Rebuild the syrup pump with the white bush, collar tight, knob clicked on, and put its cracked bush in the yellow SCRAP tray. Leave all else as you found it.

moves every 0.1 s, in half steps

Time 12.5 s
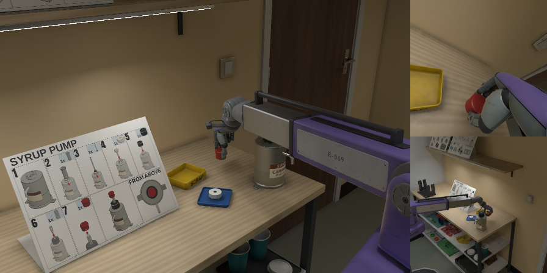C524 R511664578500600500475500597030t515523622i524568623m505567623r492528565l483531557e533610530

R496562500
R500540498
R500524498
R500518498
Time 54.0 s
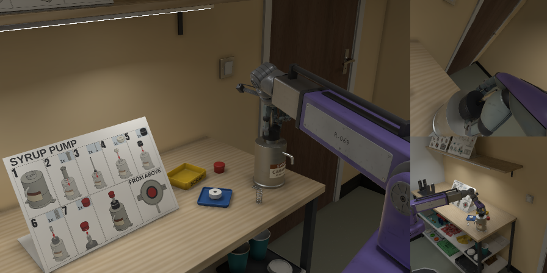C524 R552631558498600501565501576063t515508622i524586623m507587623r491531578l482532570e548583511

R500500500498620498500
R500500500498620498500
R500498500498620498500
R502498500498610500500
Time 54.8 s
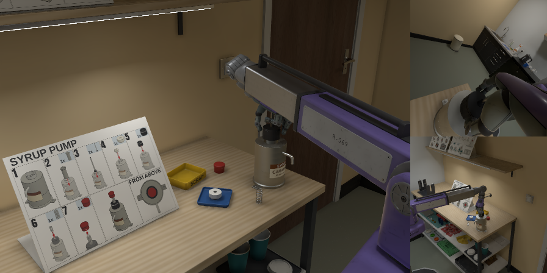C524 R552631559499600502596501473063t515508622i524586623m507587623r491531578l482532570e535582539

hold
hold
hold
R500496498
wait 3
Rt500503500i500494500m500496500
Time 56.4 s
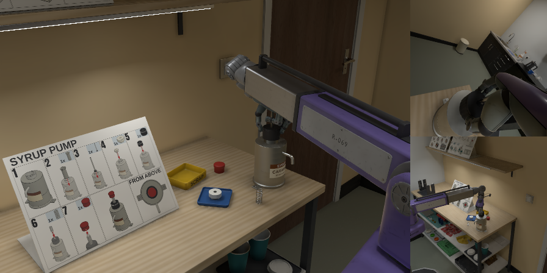C524 R552631559499600500599501487050t516514622i524579623m506580623r492531576l482532568e535582535

R502496498502406500500t502538488i498476496m500478494r500499496l502499496
R502496498502388500500r500499496l502500496
R502496498502384500500t503538487r500499496l501499496
R502496496502384498500r500499496l501499496
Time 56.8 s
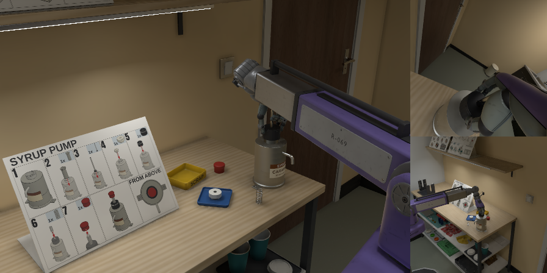C524 R552631559499600500589501545049t515514622i525578623m507579623r492530573l484531563e542582518

R502496496502384498500r500499496l500499497
R502496498502384500500
R502496498502384502500r500499496l500501498
R502496496502384502500
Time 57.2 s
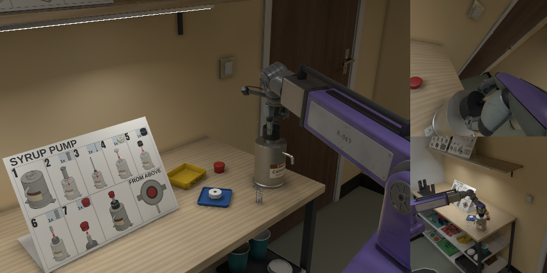C524 R552631559500600499520501598049t516514622i525578623m507579623r492528569l484530559e558582508

R504496496502384502500r500500496
R504496498502384502500
R504494498502384502500
R504494498502384502500r500500497l500500499
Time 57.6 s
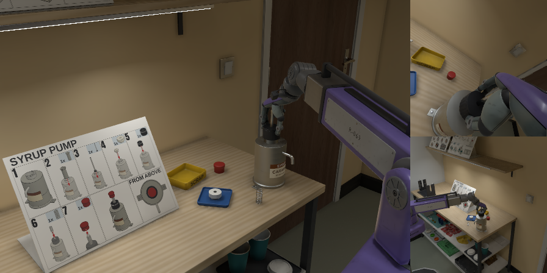C524 R552630559501600500444501583049t516515622i525579623m507580623r492528566l483531558e575582513

R504494498500384502500
R504494498500384502500
R504494500500390502500
R502496500500428502500
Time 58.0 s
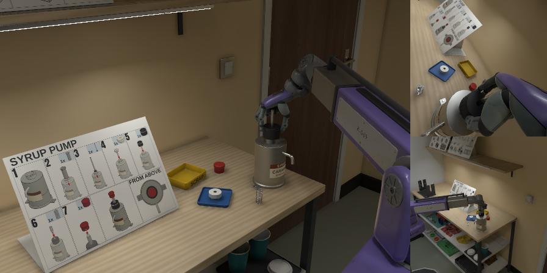C524 R552630559501600502402500520049t516515622i525579623m507580623r492528565l483531556e583582531

R502496500498470502500
hold
hold
hold
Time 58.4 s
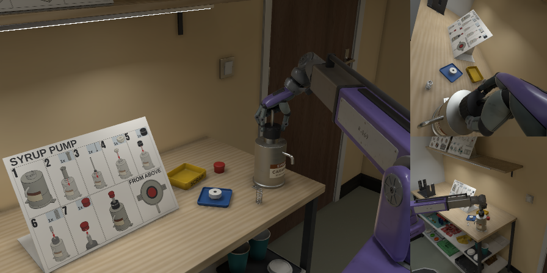C524 R552630559500600501400500507049t516515622i525578623m507580623r492528565l483531556e583582535

hold
R500500498
hold
hold
hold
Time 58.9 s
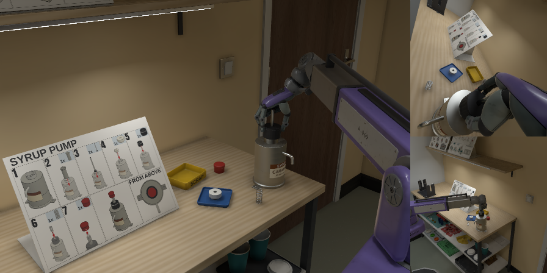C524 R552630559500600501400500507049t516515622i525578623m507580623r492528565l483531556e583582535

R500480500500516500500t502532490i497480497m499482495r500501498
R500458500500532500500t502528492i497482497m499484496
R500436498500542500500t501525494i497484498m499486497
R502428496500544500500t501523494i498485498
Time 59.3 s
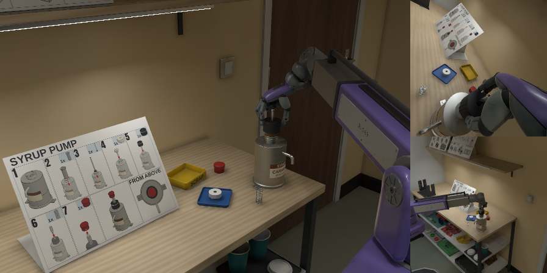C524 R552623559500600500403500524050t516514622i524579623m506580623r492529564l483531556e583576531

R502422496500548502500t501521495m500487497
R500422498500550502500t501520495
R498424500500550500500i499486499m500488498
R496430504500548500500t500519496
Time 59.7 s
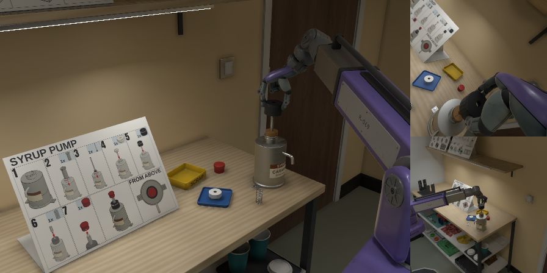C524 R552608559499600500417499555050t516514622i524578623m506580623r492529564l483531556e581564522

R488442518500546500500i499487499m500489498
R476458536502546500500
R466480550502548500500
R462506556500552500500t501519496
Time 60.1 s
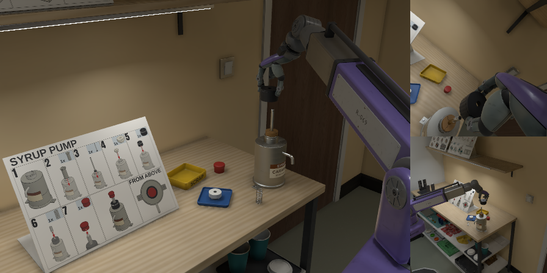C524 R549599563499600500436499576050t515513622i524578623m506579623r492529564l483531556e573556521

R462540556500558500500
R464570554500562500500
R466596548502560500500
R468616546502558500500
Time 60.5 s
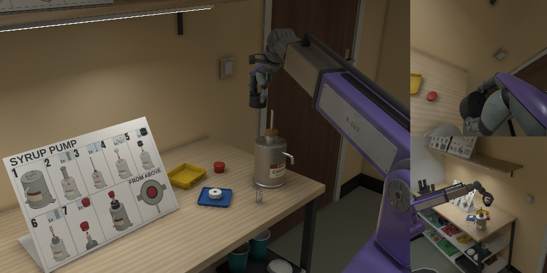C524 R541611576499600500475500597050t515513622i524578623m506579623r492529564l483531556e559566526

R472626540502556498500
R474632538500556498500
R476632534500558500500
R480632532500562500500
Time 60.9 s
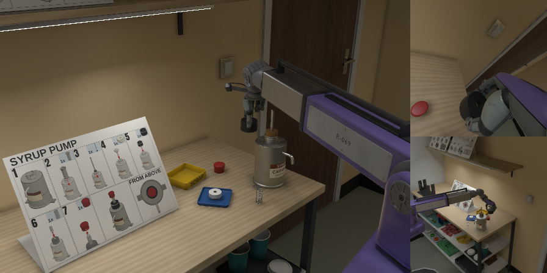C524 R535637584499600500514500599050t515513622i524578623m506579623r492529564l483531556e545587532

R482630526500564498500
R486628520500562498500
R492612510500552498500
R498588504500540500500
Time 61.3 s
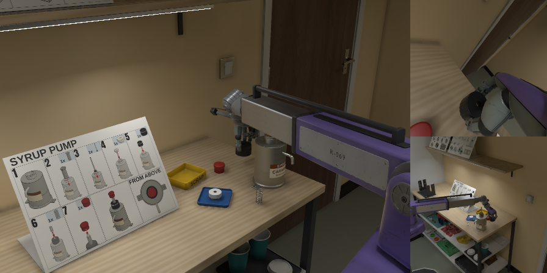C524 R532661588499600500553500585050t515513622i524578623m506579623r492529564l483531556e532608540

R500556500500526500500
R502534498500514500500
R502522498
R502516498
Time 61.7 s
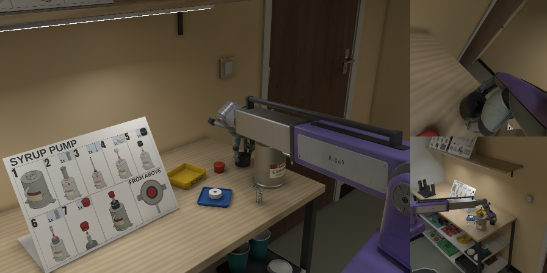C524 R532670589499600501563500578050t515513622i524578623m506579623r492529564l483531556e529617542

R502510498
R502502498
hold
hold
Rt501514497i498491499m500492498
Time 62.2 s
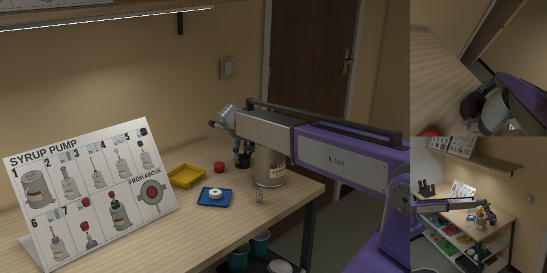C524 R532672589499600500563500578050t515513622i524578623m506580623r492529564l483531556e529618542

R500498498500498500500t500505500i499497500m500497500r500500499
R500500498500496500500t500499500i500501500m500501500r500500499
Rr499500500
R502498500500496500500m500501500r499500500
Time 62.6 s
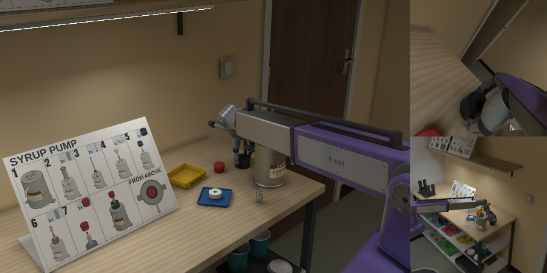C524 R532672588499600500561500579054t515512622i524580623m506581623r492529564l483531556e529618542

R502498500t500499500i500501500m500501500r500500499
R502498500502496500500t500497500i500503500m500503500r500500499
R502496498t500493499i500509499m500506499r500500503l500500504
R502480498t500493499m500507499l500500509
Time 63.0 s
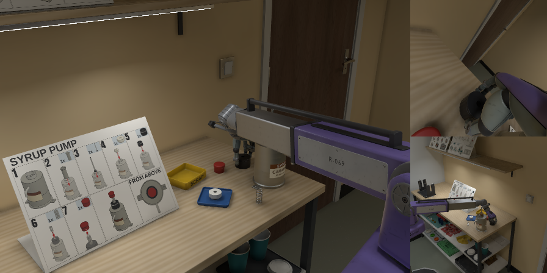C524 R532672589500600501560500580064t515507622i524586623m506586623r492529566l483531558e529618541

R502460498500498500500t500497500i500505500r499501509l500500507
R502442498500492500500t500501500m500502500l500501509
R502426494500484500500
R502406484500472500500r500501503l500501505
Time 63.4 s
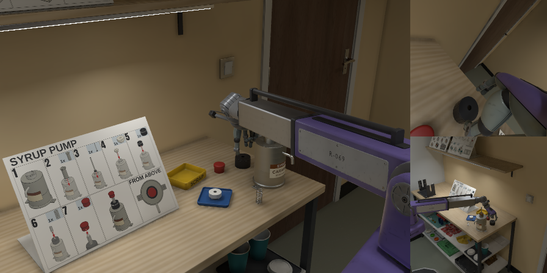C524 R532660588500600501553500585067t515506622i524589623m506589623r491530574l482531567e531609540

R502386470500462500500r500501503
R506376454500456500500
R508376442500454500500r500501502l500501502
R514378434500450500500l500501502
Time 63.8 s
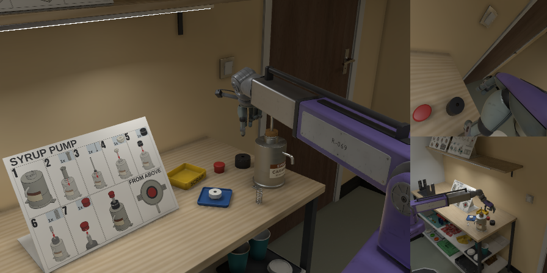C524 R533636579500600501525499597067t515507622i524589623m506589623r492531578l482532569e539589529

R522382430498450500500
R540388430498450500500
R556396432498450500500
R568412440500454500500
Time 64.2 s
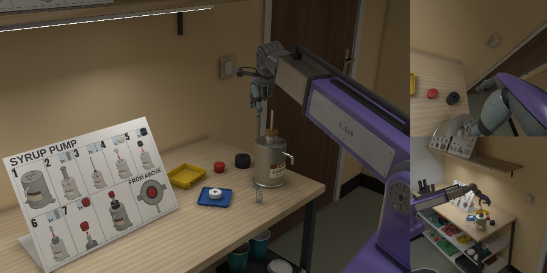C524 R541614565500600500491500600067t515507622i524589623m506589623r492532578l482532570e553571516

R568428450500462500500
R556450464498472500500
R542468476498482500500
R524486488498490502500
